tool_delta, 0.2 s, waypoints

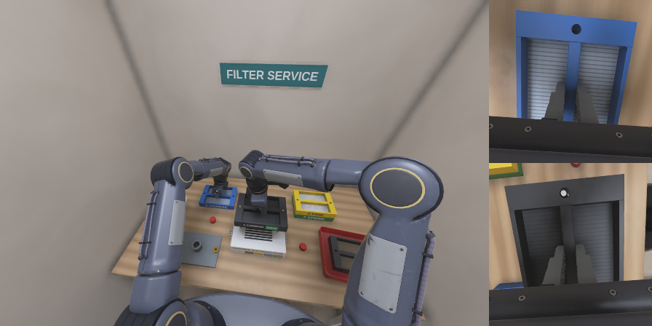R 73 537 359, 21 98 -3, -13 0 -99, 13. L -151 728 578, -21 98 2, 12 0 99, 13. Base. Camera 1539, 0 65 76, 100 0 0

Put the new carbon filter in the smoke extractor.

R492499533500500500493 L500500499500500500494 B500500500
